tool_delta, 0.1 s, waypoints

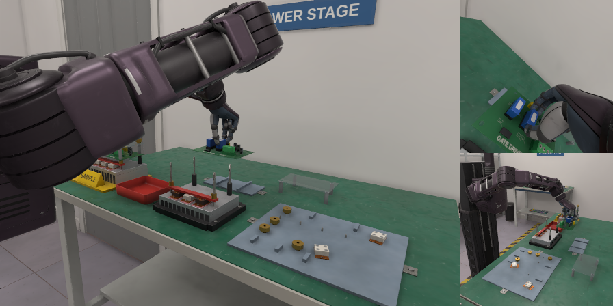R -20 165 813, 0 100 0, 56 0 83, 24, tips 12 21 104, 20 58 105, 5 58 105, -9 35 47, -18 35 43. Base. Camera 324, 1 24 97, 100 -2 0

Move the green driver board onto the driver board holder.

R510564571500499498485t501514496i499492498m500494498r501499501l500500500 B500501500
